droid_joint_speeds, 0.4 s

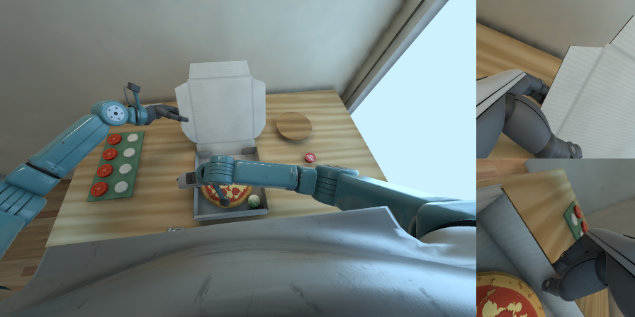R joints 38 8 -78 97 24 -54 -14, 336 127 846, 34 4 -94, -1 100 3, 0, tips 15 38 124, 20 51 126, 5 52 125. L joints 44 42 -50 85 78 -44 72, 555 144 954, -3 -90 -43, -82 -22 52, 69, tips 15 -5 124, 22 -89 125, 4 -89 125. Torso joints 377. Base. Camera 110 -7 1415, 47 -5 -88, -11 -99 0

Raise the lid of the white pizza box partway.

[0.02, 0.00, 0.01, 0.05, 0.01, -0.05, 0.01, 0.97, -0.005, -0.038, 0.011, 0.000, 0.033, 0.011, 0.000, 0.012, 0.004, 0.00, 0.00, 0.00, 0.00, 0.00, 0.00, 0.00, 0.28, 0.000, 0.000, 0.000, 0.000, -0.001, 0.002, 0.000, 0.000, 0.000, 0.000, 0.000, 0.000, 0.000]
